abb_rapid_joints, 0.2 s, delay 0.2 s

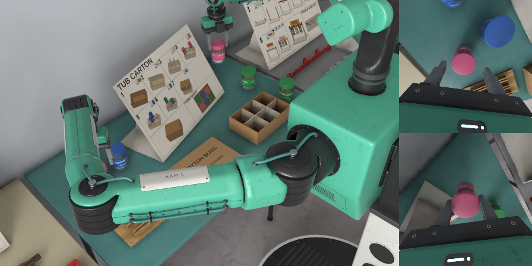R joints 108 26 -122 63 -64 76 -123, 754 -242 151, 0 0 -100, -47 -88 0, 54. L joints 95 58 -100 87 -87 84 -10, 636 421 109, 0 -1 -100, -63 -78 1, 78. Torso joints 578. Base. Camera -246 776 1028, 55 -48 -68, -71 -71 -7
T_ROB_R: MoveAbsJ [107.5,25.6,-122.0,62.7,-64.2,76.4,-122.5], vmax, fine, tool0;
T_ROB_R: g_MoveTo 54.2;
T_ROB_L: MoveAbsJ [95.2,58.0,-100.0,86.8,-86.7,84.4,-10.5], vmax, fine, tool0;
T_ROB_L: g_MoveTo 78.4;
Set_torso [577.6];
Set_base [0.0,0.0,0.0];

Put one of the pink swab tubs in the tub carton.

T_ROB_R: MoveAbsJ [116.3,32.4,-124.2,85.0,-65.3,74.1,-104.3], vmax, fine, tool0;
T_ROB_R: g_MoveTo 48.3;
T_ROB_L: MoveAbsJ [95.1,58.0,-100.1,86.8,-86.7,84.3,-10.5], vmax, fine, tool0;
Set_base [0.2,0.0,0.0];
